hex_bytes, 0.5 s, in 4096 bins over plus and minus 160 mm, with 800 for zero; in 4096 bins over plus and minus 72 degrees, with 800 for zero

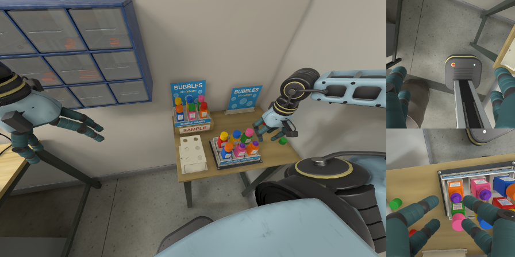R 284 398 311, 4 100 4, -100 4 -5, 30, tips 19 -23 131, 19 23 131, -19 23 131, -19 -23 131. L -306 261 182, 0 100 0, 89 0 46, 112, tips 19 66 131, 19 -66 131, -19 -66 131, -19 66 131. Base. Camera 577, 0 76 65, 100 0 0

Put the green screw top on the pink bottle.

55234AB978257D0BF9BA8800800800800800800800800800800800800806803802800800800000800800800800800800800800800800800800800800800
